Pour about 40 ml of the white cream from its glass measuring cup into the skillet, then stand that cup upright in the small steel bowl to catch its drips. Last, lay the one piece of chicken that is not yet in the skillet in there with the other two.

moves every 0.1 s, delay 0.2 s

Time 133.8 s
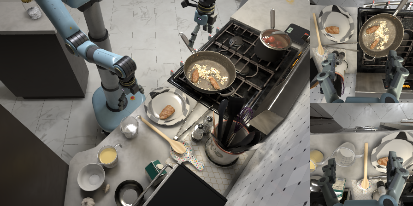C558 R469716389500600500565500576104e410676440 L544666437499600500565501576104e497636495

hold
R500500500499503500500
R501501498497507500500
R502503496494514499500 L499499501
R502505493490522499500 L499499501
R503506491487529499500
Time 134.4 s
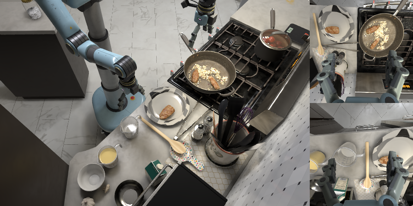C558 R469717389500600497570502572104e410676440 L544666436499600500565501576104e497636495

R503506490485532499500
R503507490485533499500
R503507490485533499500
R503506490485534499500
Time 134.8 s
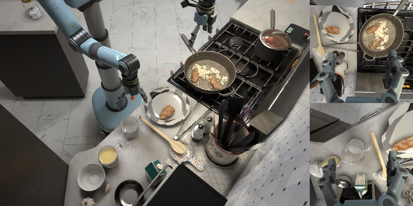C558 R470719385497598480592511537104e411677445 L543666437499600500565501576104e497636495

R503506491484534499500
R503506490484533499500
R503506491485533499500
R502506491485532499500
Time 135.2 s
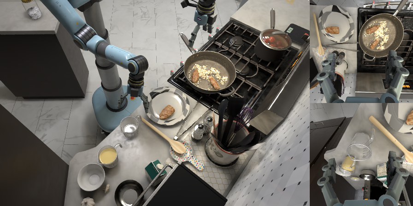C558 R471722381484592464598512487104e416676449 L543666437499600500565500576104e497636495

R502506492486531499500
R501504494488525499500
R501502496492517499500
R500501498496509499500
